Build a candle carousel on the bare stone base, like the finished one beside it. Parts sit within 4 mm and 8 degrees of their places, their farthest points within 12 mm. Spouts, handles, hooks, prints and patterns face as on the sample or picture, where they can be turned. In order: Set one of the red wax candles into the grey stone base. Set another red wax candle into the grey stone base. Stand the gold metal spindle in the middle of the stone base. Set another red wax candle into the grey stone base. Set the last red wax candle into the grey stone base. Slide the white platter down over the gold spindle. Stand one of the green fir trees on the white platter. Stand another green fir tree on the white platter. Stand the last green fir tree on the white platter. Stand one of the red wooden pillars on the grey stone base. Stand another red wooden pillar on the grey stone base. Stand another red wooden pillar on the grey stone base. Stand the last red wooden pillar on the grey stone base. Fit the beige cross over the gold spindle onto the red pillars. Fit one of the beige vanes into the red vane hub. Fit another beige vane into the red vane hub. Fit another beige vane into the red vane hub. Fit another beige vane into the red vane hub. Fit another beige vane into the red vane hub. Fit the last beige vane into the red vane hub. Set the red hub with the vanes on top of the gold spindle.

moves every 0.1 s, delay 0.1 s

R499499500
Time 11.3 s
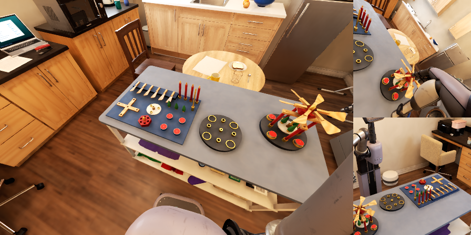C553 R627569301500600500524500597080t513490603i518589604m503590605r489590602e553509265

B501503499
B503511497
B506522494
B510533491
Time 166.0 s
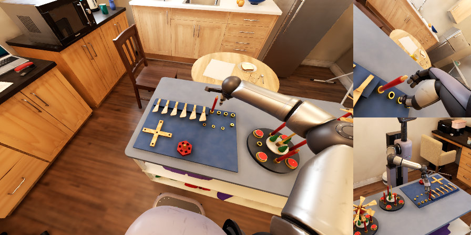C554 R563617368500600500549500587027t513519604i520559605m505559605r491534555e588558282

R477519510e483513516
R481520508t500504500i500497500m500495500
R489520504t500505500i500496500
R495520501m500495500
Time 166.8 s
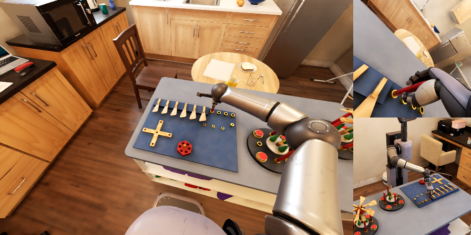C554 R556627372500600500548500587015t513525604i520554605m505551606r491534555e582564288

R499499499t499504500i500496500m500494500
Rt499500500i500496500m500499499
Ri500496500
hold
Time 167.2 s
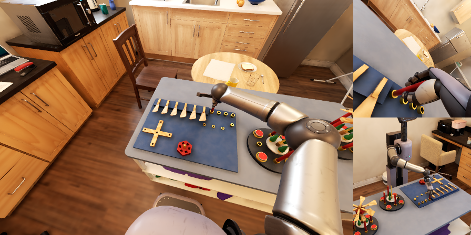C554 R556627372500600500548500587009t513526605i520549605m505547606r491534555e582564288

Rt501507498i500500499m500496499
Rt501512497i500499499m500494499r500500498
hold
Ri499497499r500500498
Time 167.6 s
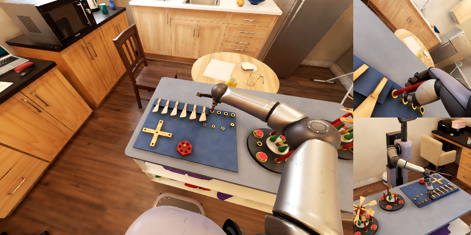C554 R556627372500600500548500587008t513527604i520549605m505547606r491534555e582564288

Rt501509498i499496499r500500498
Rm499494497r500500498
R499494500r500500498
R499486500t501510497r500500498
R502481496r500500498
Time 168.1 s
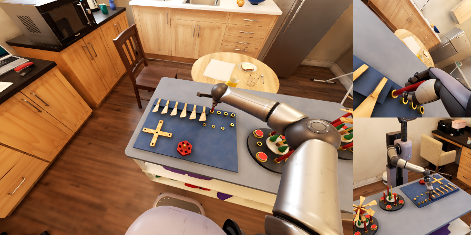C554 R556627372500600500548500587007t513528605i520549605m505546606r491534552e582564288

R508482489500501500500r500501498
R519487476500503500500r500501498
R532491463500505500500e534494470
R542493452500507499500e542495458
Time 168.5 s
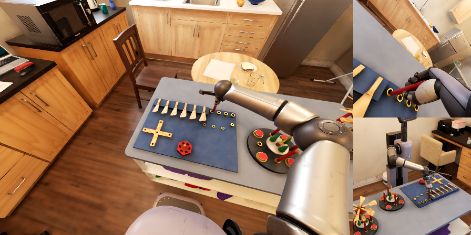C554 R559622369500600500549500587006t513528605i520549605m505546606r491535549e585560285

R547494446499508499500t500509497i499495498r500501498e543496451
R548494445499508499500t500510497e540498447
R548494445499508500500t500511496i499494497
R549494446499508500500t500512496i499494498
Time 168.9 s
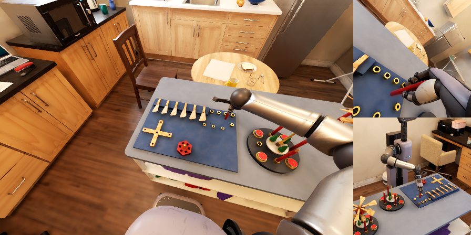C554 R573620353501600500556500583006t513528605i520549605m505546606r491536547e599559270

R549495445499508500500
R549497446499507499500
R549499446499507499500
R544501451500507499500
